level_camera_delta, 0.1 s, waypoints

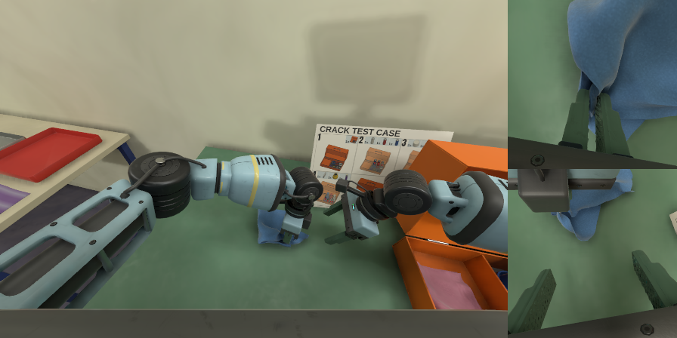R 218 457 237, -42 90 11, 24 -1 97, 79. L 105 520 232, -8 98 -19, 37 21 90, 9. Base. Head 0 44. Camera 551, 0 70 72, 100 0 0

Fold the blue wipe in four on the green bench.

R500500500500500501500 L496500491500500499518 B500500500 E500500
